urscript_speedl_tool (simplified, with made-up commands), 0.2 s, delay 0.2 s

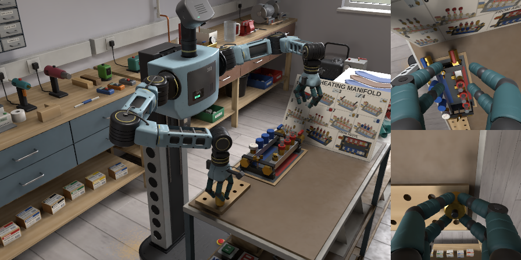R 67 817 1090, 0 100 0, -60 0 -80, 3, tips 20 -9 129, 19 10 130, -19 12 130, -19 -13 130. L 461 658 1514, 0 100 0, 62 0 -78, 37, tips 19 27 131, 19 -27 131, -19 -26 131, -19 27 131. Base. Camera 889, -1 46 89, 100 2 0

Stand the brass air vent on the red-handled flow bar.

right: speedl(in_tool([0.003, -0.003, -0.134, 0.00, 0.00, 0.00]), a=5)
right: rq_move(255)
right: set_thumb([0.000, 0.000, 0.000])
right: set_index([0.000, 0.000, 0.000])
right: set_middle([0.000, 0.000, 0.000])
right: set_ring([0.000, 0.000, 0.000])
left: speedl(in_tool([0.000, 0.000, 0.000, 0.00, 0.00, 0.00]), a=5)
left: rq_move(170)
left: set_thumb([0.000, 0.000, 0.000])
left: set_index([0.000, 0.000, 0.000])
left: set_middle([0.000, 0.000, 0.000])
left: set_ring([0.000, 0.000, 0.000])
set_base([0.000, 0.000, 0.00])
